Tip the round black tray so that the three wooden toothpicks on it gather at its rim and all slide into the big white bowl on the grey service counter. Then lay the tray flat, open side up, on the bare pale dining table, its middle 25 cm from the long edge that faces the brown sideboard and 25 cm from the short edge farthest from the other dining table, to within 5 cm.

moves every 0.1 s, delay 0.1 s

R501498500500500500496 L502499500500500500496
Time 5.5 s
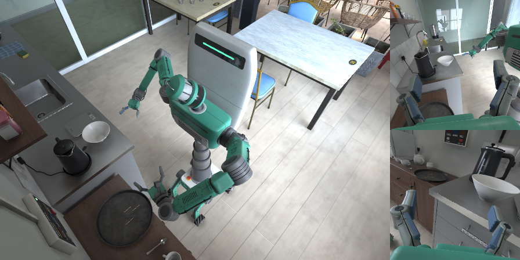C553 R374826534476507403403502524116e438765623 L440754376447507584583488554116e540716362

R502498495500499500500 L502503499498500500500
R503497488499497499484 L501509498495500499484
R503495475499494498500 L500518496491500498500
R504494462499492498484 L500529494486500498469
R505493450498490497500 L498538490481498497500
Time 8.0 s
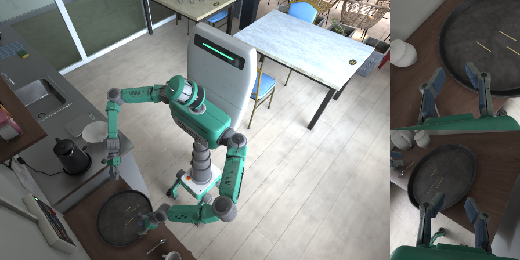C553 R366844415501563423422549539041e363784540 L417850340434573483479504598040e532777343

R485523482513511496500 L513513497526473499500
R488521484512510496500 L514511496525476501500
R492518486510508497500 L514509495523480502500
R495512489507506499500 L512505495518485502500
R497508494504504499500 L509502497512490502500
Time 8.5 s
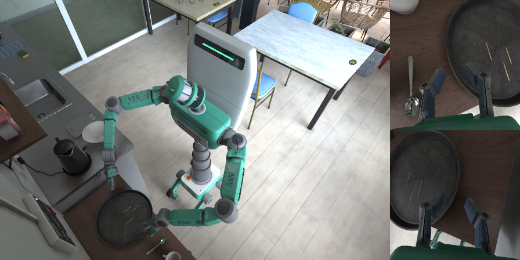C553 R358856406495579439435544562041e364785521 L423857338442581491439464571040e535783343

R499504497502502499500 L505500499507494501500
R500501500501501500500
hold
hold
hold
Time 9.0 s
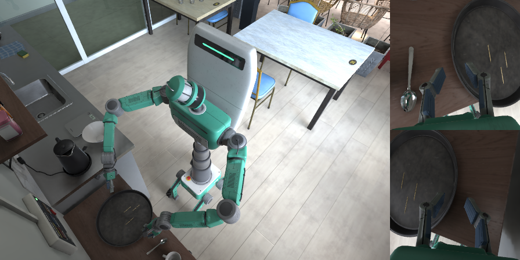C553 R357858404494581441437542565041e365786517 L425858337441581493434458562040e537784343

hold
R501498501
R501497502 L501497502
hold
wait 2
R502502498500500500496 L500502500500500500496
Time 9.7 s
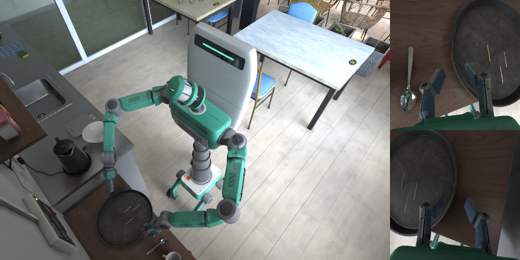C553 R357857405494581441437542565041e365786517 L425857337441581493435458563040e537784343

R502507495500500500487 L497507500500500500487
R502513491 L493513500
R501517488500500500481 L490517499499500500484
R501516488 L489517499
R500514489 L490515499500500501497
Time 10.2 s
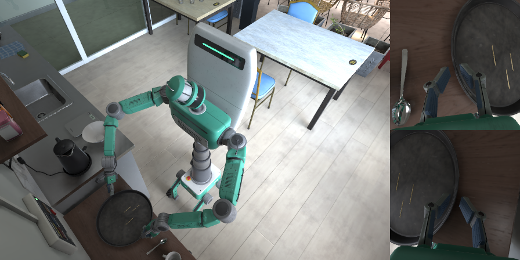C553 R357864400494581441437542565022e366789512 L421864336442581493434458563021e533787344

R500512492500500501497 L492511500
R501509493 L493508501
R501505496 L496505500
R501502498 L498502500
L500501501
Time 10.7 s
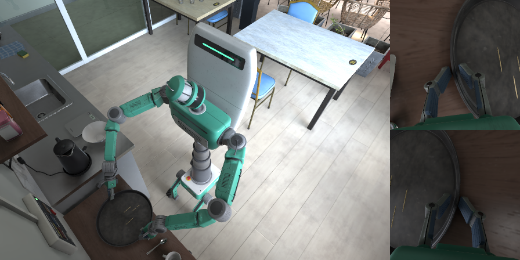C553 R357870396493581441437542565018e369793506 L417870336441580493435457563018e527791347

R501501499 L500501501
R501501499500500500481 L500501501500500500482
hold
hold
hold
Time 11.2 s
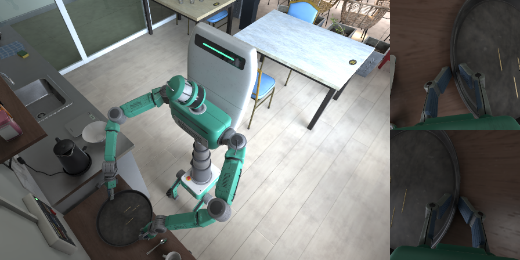C553 R357870395493581442437542565009e369793505 L417870336441580493435458563018e527792347

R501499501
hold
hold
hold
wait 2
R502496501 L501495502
